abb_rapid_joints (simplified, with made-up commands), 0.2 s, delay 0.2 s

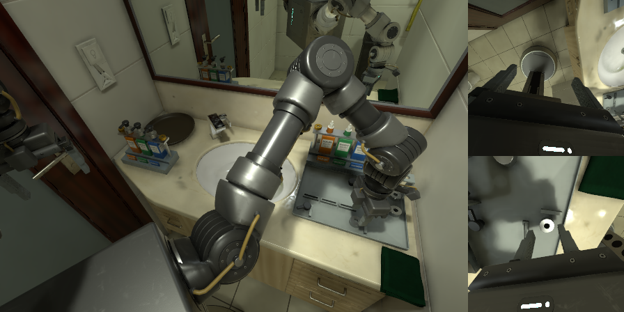R joints 147 51 73 115 48 16 -142, 11 -677 57, 0 -1 -100, -81 58 0, 46. L joints 156 -3 -114 97 -49 61 -161, 387 -22 343, 0 0 -100, 0 -100 0, 110. Torso joints 611. Base. Camera -101 -212 690, 62 -33 -71, -54 -84 -9
T_ROB_R: MoveAbsJ [147.1,51.1,73.2,114.8,47.7,16.0,-142.1], v10, fine, tool0;
T_ROB_R: g_MoveTo 46.1;
T_ROB_L: MoveAbsJ [155.5,-2.8,-114.1,96.7,-48.9,61.5,-161.2], v10, fine, tool0;
T_ROB_L: g_MoveTo 110.0;
Set_torso [611.1];
Set_base [0.0,0.0,0.0];

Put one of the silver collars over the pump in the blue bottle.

T_ROB_R: MoveAbsJ [145.9,54.4,76.5,114.3,46.0,12.6,-141.8], v100, fine, tool0;
T_ROB_L: MoveAbsJ [155.5,-2.8,-114.1,96.7,-48.9,61.4,-161.2], v10, fine, tool0;
